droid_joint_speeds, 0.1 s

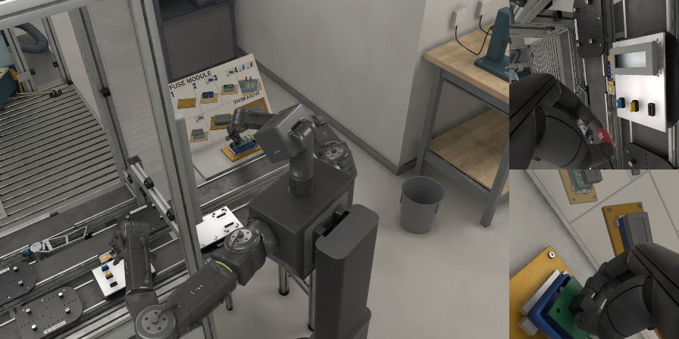R joints 68 42 -73 67 41 -65 39, 668 -359 56, -7 -23 -97, 98 -22 -2, 11, tips 13 26 104, 20 49 105, 5 49 104, -9 36 47, -19 35 43. L joints 80 97 -73 132 70 -63 -23, 426 400 210, 29 56 -78, -67 70 25, 6, tips 13 -27 104, 13 -53 105, 5 -38 52, -9 -36 47, -18 -35 43. Torso joints 860. Base. Camera -582 813 1420, 52 -53 -67, -74 -67 -6

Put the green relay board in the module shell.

[-0.01, -0.04, -0.01, -0.05, -0.04, -0.03, 0.09, 1.00, 0.000, 0.000, 0.000, 0.000, 0.000, 0.000, 0.000, 0.000, 0.000, 0.000, 0.000, 0.000, 0.000, 0.000, 0.000, 0.00, 0.00, 0.00, 0.00, 0.00, 0.00, 0.00, 1.00, 0.000, 0.000, 0.000, 0.000, 0.000, 0.000, 0.000, 0.000, 0.000, 0.000, 0.000, 0.000, 0.000, 0.000, 0.000, 0.000, 0.000, 0.000, 0.00]
